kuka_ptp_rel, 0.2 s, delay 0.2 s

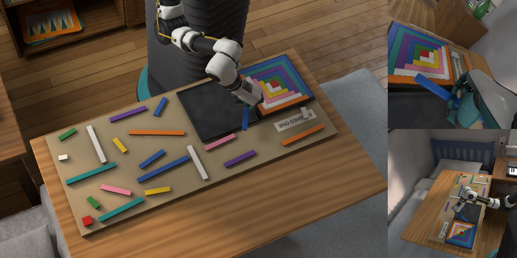R joints 20 15 104 38 -91 -33, 504 -232 60, 1 -1 -100, 73 68 0, 5, tips 18 33 107, 19 59 108, 6 45 63, -10 42 56, -22 42 51. Torso joints 347. Base. Camera 1111 -1049 1563, -37 35 -86, 64 77 4

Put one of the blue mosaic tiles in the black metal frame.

PTP_REL {A1 -0.12, A2 0.22, A3 0.26, A4 4.31, A5 -4.45, A6 -7.01}
GRIP(0.0)
